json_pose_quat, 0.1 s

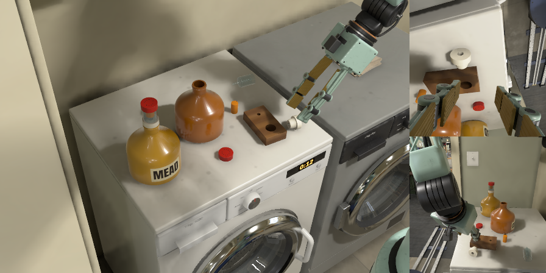R 596 -147 109, 9 61 -79, -93 33 14, 66. Camera -151 669 1020, 60 -40 -69, -55 -83 0
{"arm": {"position": [0.596, -0.147, 0.109], "rotation": [0.221, -0.528, 0.784, 0.241], "gripper": 0.066}}

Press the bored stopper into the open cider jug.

{"arm": {"position": [0.603, -0.193, 0.082], "rotation": [0.264, -0.564, 0.744, 0.241]}}
